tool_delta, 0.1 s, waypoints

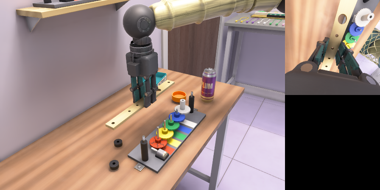R -14 349 588, 0 100 -1, 79 -1 -61, 31. Camera 488, -3 50 87, 100 6 0

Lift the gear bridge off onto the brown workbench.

R477454520501500500469
